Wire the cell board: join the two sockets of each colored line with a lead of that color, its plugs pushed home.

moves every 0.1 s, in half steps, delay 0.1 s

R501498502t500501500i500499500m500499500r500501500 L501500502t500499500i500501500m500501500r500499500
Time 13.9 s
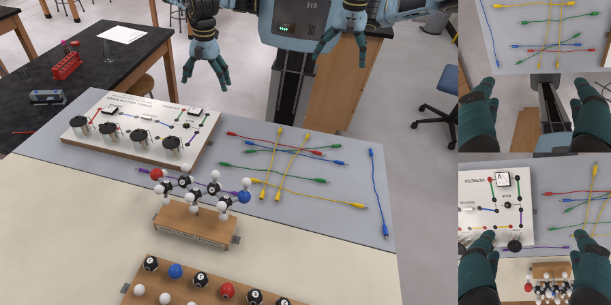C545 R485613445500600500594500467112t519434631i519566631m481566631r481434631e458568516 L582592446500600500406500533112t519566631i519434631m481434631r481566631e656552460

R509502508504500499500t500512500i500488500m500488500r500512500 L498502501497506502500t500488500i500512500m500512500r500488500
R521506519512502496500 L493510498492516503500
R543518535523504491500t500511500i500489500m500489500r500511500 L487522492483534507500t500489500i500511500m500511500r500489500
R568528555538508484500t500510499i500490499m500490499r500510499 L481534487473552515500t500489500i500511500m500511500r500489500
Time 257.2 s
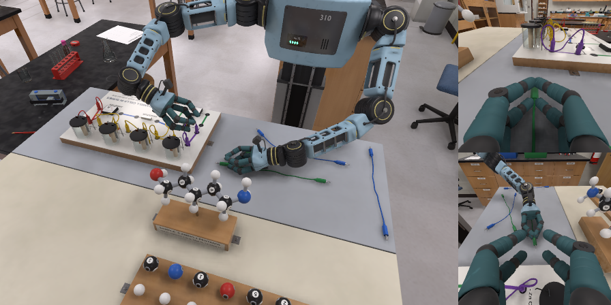C545 R473639428584547473470500405024t519480631i519520631m481520631r481480631e451592512 L504675418406531515516500599000t519506630i519495631m481491632r481508631e623637442

L505482504499502498500
L510464507497510490500
L515452514493520478500
L522444526488534459500
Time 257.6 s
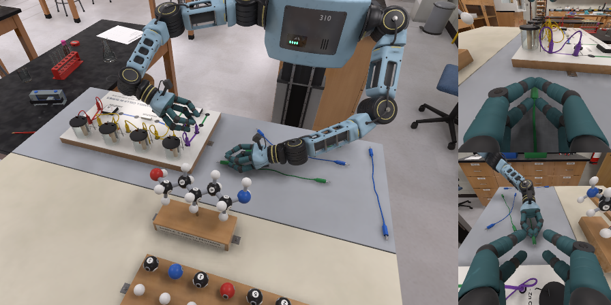C545 R473639428584547473470500405024t519480631i519520631m481520631r481480631e451592512 L505672419408534517518500598000t519506630i519495631m481491632r481508631e624636440

L527446537483544443500
L533452545475554432500
L540458550465558426500
R512500499 L546466556458562426500
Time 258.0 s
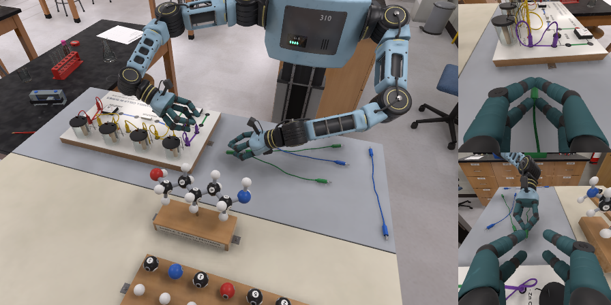C545 R473639428584547473470500405024t519480631i519520631m481520631r481480631e451592513 L509664425427560533542501591000t519506630i519495631m481492631r481508631e623621428

R529502496499498498500 L551474559452564431500
R562506487499496498500 L557484565448568436500
R598512478499494496500 L563494568443570443500
R631516468498494494500 L568500572440574449500e434422504
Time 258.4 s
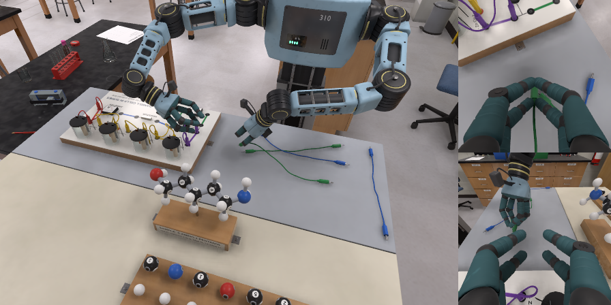C545 R478640426585547474471500404024t519480631i519520631m481520631r481480631e451592512 L517661435466589531571502571000t519506630i519495631m481492631r481508631e613605422

R656518462498492494500 L575504571438574456500
R669520460497492492500 L585506562438578466500
R676522460497490492500e523546441 L597506550439582475500
R676522460498490491500 L607506538443586483500
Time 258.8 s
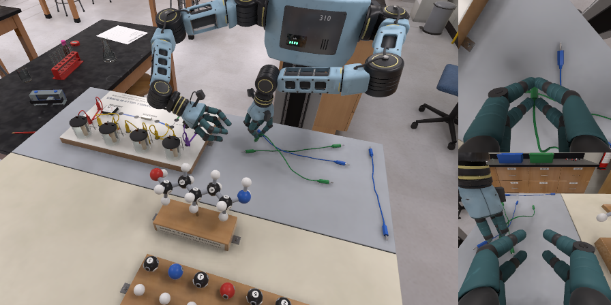C545 R501643420587543478475500403024t519480631i519520631m481520631r481480631e452596507 L529662445495600506593502536000t519506630i519495631m481492631r481508631e605593423

R678522458498490491500 L613504529447586489500
R677522457498492491500e549560422 L603504521456576495500
R677522457497492492500e558558417 L585502514468562497500
R677522457497492492500e569554412 L557502510479542498500
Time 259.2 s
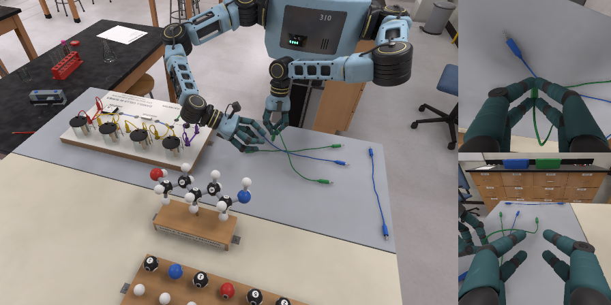C545 R529647413590539483481501402024t519480631i519520631m481520631r481480631e458604496 L546663448497598479600502493000t519506630i519495631m481492631r481508631e607584421

R675522458498492491500e580548409 L535500507
R674524456498492491500e591544408
R671526459498492491500e602542412
R652534463497494492500e605540423 L504500502500502500500
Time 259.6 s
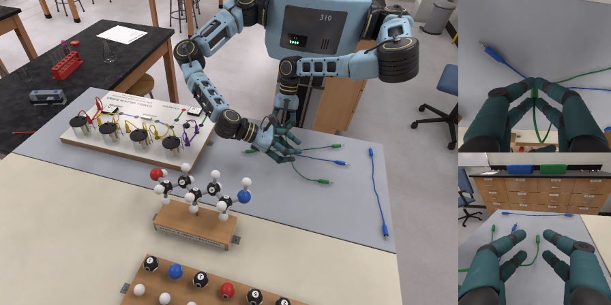C545 R556651406593534488486501401024t519480631i519520631m481520631r481480631e469612481 L551663449494596473598500479000t519506630i519495631m481492632r481508631e609581420

R627546471498494494500
R587562480
R552574489e572550487
R525568497e553544501
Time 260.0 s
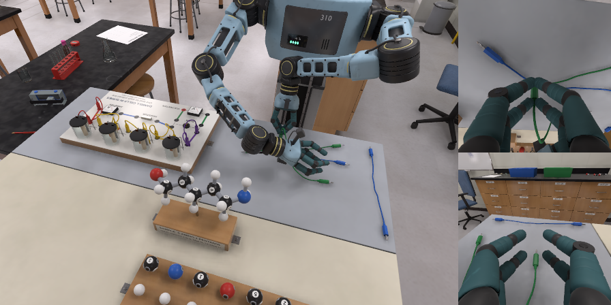C545 R575658402595531491490500400024t519480631i519520631m481520631r481480631e485618471 L551663449494596473598500478000t519506630i519495631m481492631r481508631e610581420

R508556501
R502534503
hold
hold
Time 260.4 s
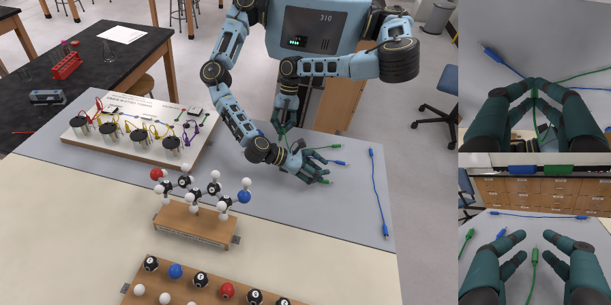C545 R577667401595531491490500401024t519480631i519520631m481520631r481480631e492624471 L551663449494596473598500478000t519506630i519495631m481492631r481508631e610581420

R501502502
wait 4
R500498503 L498498501
R498498501
hold
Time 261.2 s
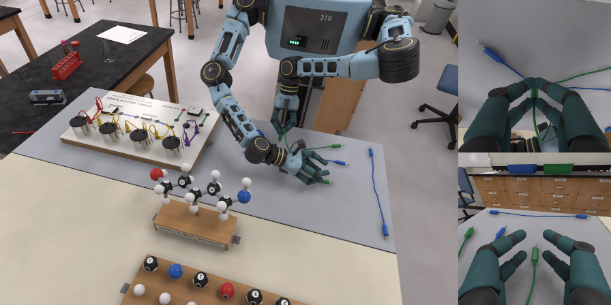C545 R577667401595531490490500401024t519480631i519520631m481520631r481480631e492624471 L551663449494596473598500478000t519506630i519495631m481492631r481508631e610581420

hold
L501500502
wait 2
R502508503500504500500t500505500i500495500m500495500r500505500
R502518506500508500500
R503530508500510500500i500495500m500495500r500505500
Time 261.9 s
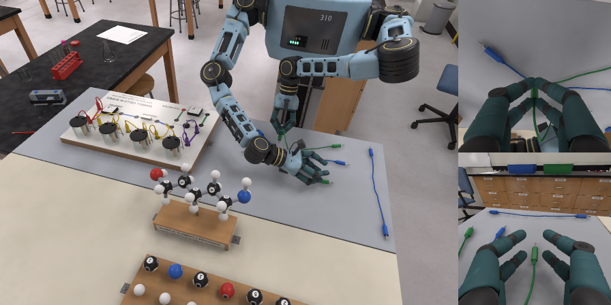C545 R577668401594531490489500401022t519481631i519519631m481519631r481481631e492625471 L551663449494596473598500478000t519506630i519495631m481492631r481508631e610581420

R504536505500510500500t500504498i500494498m500494498r500506498
R504534505t500501500i500499500m500499500r500501500
R502528503
Rr500499501
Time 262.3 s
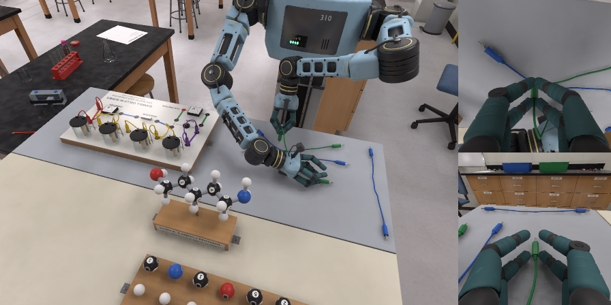C545 R577673402594531485485500401011t519486630i519513630m481513630r481487630e493627474 L551663449494596473598500478000t519506630i519495631m481492631r481508631e610581420

hold
hold
Rt500505500i500496500m500495500r500505500
hold
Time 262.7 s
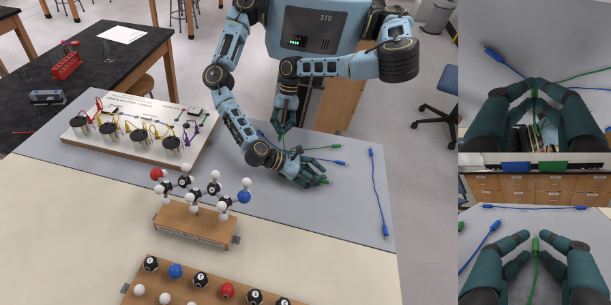C545 R577675402594531485484500401012t519486631i519514631m481514631r481486631e494628474 L551663449494596473598500478000t519506630i519495631m481492631r481508631e610581420

Rt500505500i500495500r500505500
Rt500505500i500495500m500495500r500505500
R501500502t500505500i500495500m500495500r500505500
Rt500505500i500495500m500494500r500506500
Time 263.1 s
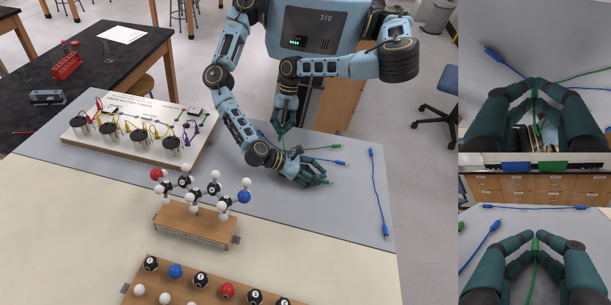C545 R577675402594531485484500401000t519492631i519509631m481511632r481490632e494628474 L551663449494596473598500478000t519506630i519495631m481492631r481508631e610581420

Rt500501499i500499499m500497498r500503498
Rt500506497i500491496m500489495r500511495
Rt500511495i500484492m500482491r500518491
Rt500514494i500480490m500477489r500522489
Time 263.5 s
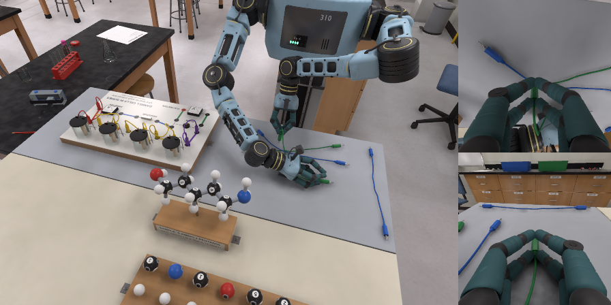C545 R577675402594531485484500401000t519495631i519507631m481509631r481492631e494628474 L551663449494596473598500478000t519506630i519495631m481492631r481508631e610581420

Rt500513494m500478489r500522489
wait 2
R501492502
R500480503
R492458503 L509498498
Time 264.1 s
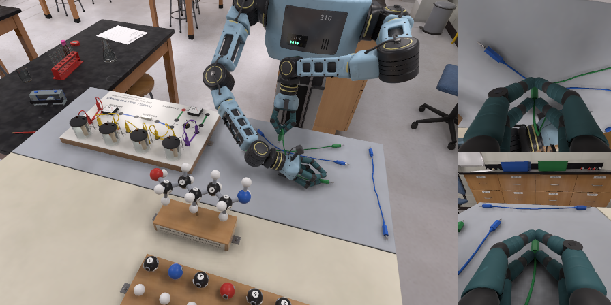C545 R577675402594531485484500401000t519496631i519507631m481509632r481492632e494628474 L551663449494596473598500478000t519506630i519495631m481492631r481508631e610581420

R480434507 L519496496
R459408512e428458511 L538494492
R440386517e413444517 L557492486
R424372521e406434524 L570492481
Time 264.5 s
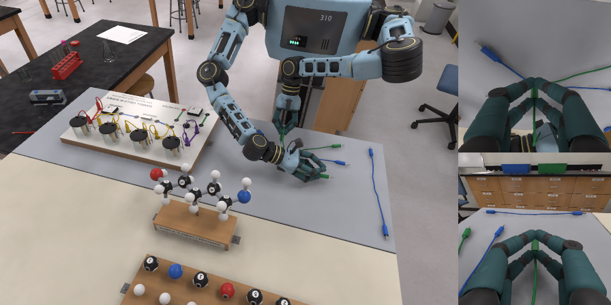C545 R574666402594531484484500401000t519496631i519507631m481509632r481492632e487625475 L553663448494596473598500478000t519506630i519495631m481492631r481508631e612581420

R417362526499496498500e411430531 L577492476500498500500
R418354530499490498500e421428531 L573492471
R422352535499484498500e436430525 L564494465
R427356539500470500500e457434512 L552496456499498498500
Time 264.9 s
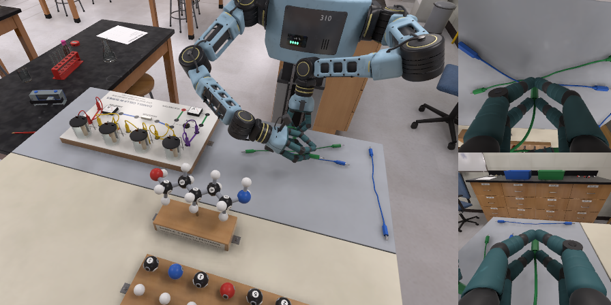C545 R562645406594531485484500401000t519496631i519507631m481509632r481492632e472614479 L564662444493596473598501479000t519506630i519495631m481492631r481508631e624578417

R432364543500456500500e478440494 L542498446499498498500
R437386546501436504500e507446465 L529496439497496500500
R443410547499420508500e533450441 L519494434
R449438542496412518500e556446421 L507490438497494500500
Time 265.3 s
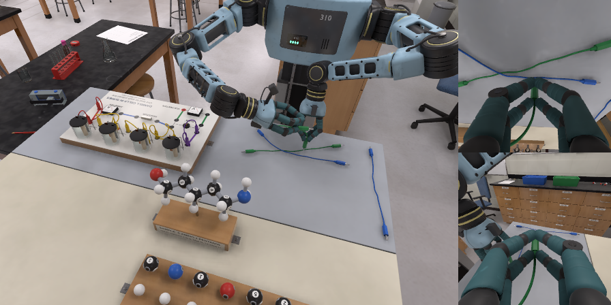C545 R550624412595532504504500400000t519496631i519507631m481509632r481492632e467604480 L572661436494596473598500480000t519506630i519495631m481492631r481508631e635576417

R457462536490408527500 L498484444
R463478530481412539500 L491474454498494501500
R466488525470418547500 L488466464
R468492521459426552500 L487458475498496501500
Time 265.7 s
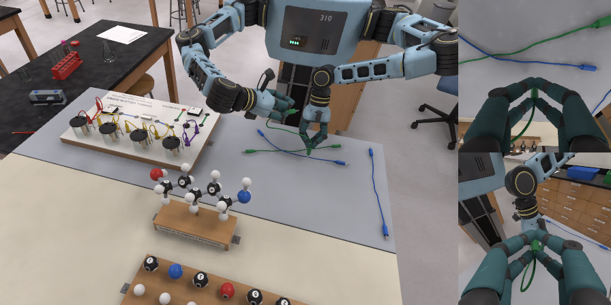C545 R542617419578545543549499413000t519496631i519507631m481509632r481492632e476595468 L572659427495596472598500482000t519506630i519495631m481492631r481508631e639574418

R467496517450432554500 L486452481497496500500
R465500513442438553500e511422492 L487446485497494500500
R461506511435442550500e492420506 L486440488
R458514511428446548500e471432524 L487432489498494501500
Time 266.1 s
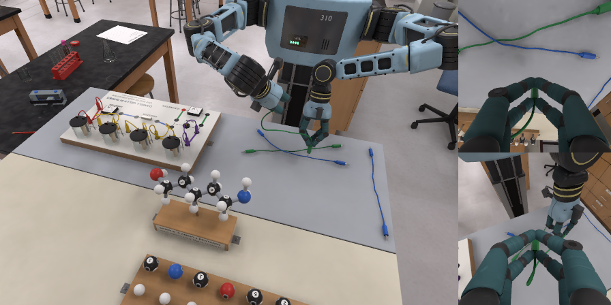C545 R536617421543574552578498438000t519496631i519507631m481509632r481492632e481585463 L570652423495596471599500485000t519506630i519495631m481491632r481508631e640570419

R453522510423450544500e454450539 L490426490
R450528507418452538500e440468554 L491418492498494501500
R448532506417456532500e431484565 L491416492
R446532505419458525500e424502579 L492418493499496498500
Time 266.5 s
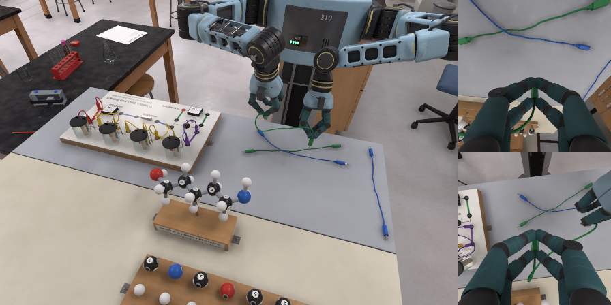C545 R528621422510597523593500463000t519496631i519507631m481509632r481492632e475576468 L568641421496595470599501488000t519506630i519495631m481491632r481508631e641565420

R451530504423460520500e428518581 L492422493499496498500
R461524504436466515500e440518574 L494436495499496498500
R472516503452474508500e457520559 L496452495
R485510503e472510540 L499472498
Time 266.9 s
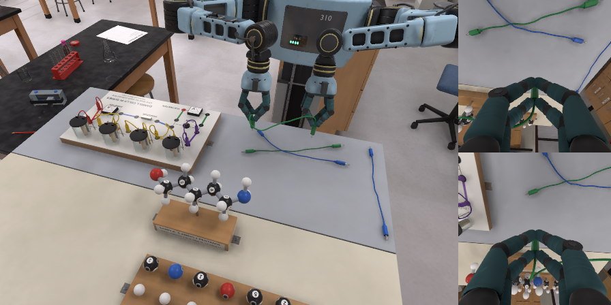C545 R520626421497598481599500484000t519496631i519507631m481509632r481492632e463577481 L567629419497595470599500490000t519506630i519495631m481491632r481508631e642560422

Re485508521
R498502501496498501500
R501500502
hold
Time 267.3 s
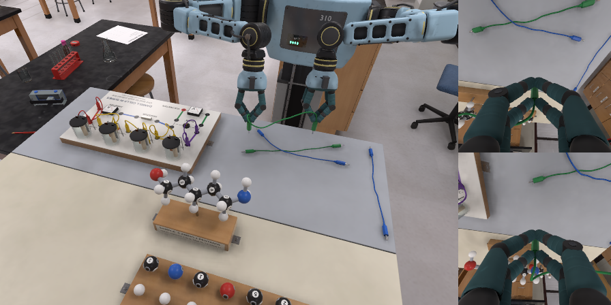C545 R518628421497595469600500491000t519496631i519507631m481509632r481492632e460578486 L566625419497595470600500490000t519506630i519495631m481491632r481508631e642559423

hold
B500499499
B495493494
B487482485
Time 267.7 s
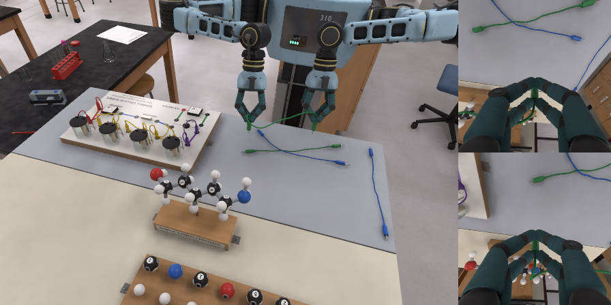C545 R517628421497595469600500490000t519496631i519507631m481509632r481492632e460578486 L566625419497595469600500490000t519506630i519495631m481491632r481508631e642558423

B478470474
B471460466
B466455461
B465454460
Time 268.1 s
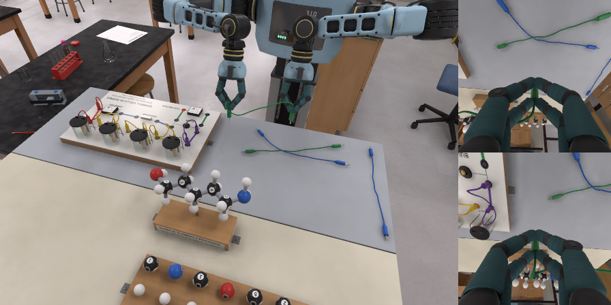C545 R500628440494595470598500482000t519496631i519507631m481509632r481492632e449578506 L548625434495595470598500482000t519506630i519495631m481491632r481508631e626558430

B467457462
B473464468
B480474477
B490486488
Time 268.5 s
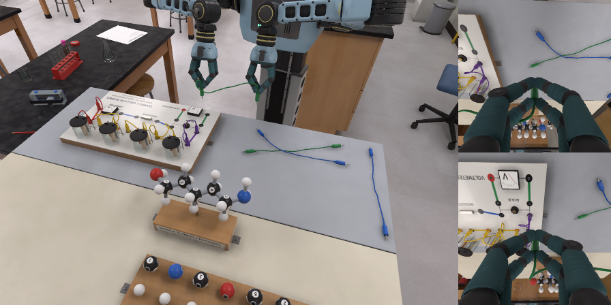C545 R479627468492595470596500472000t519496631i519507631m481509632r481492632e436578539 L526625457492595470596499472000t519506630i519495631m481491632r481508631e603559444

hold
hold
hold
hold
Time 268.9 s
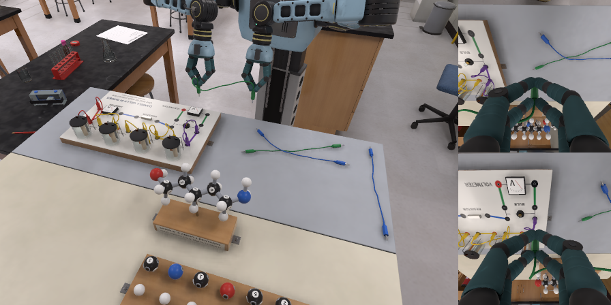C545 R478628470491595471596500471000t519496631i519507631m481509632r481492632e434578545 L525626458491595471596500471000t519506630i519495631m481491632r481508631e600559447

hold
hold
hold
hold
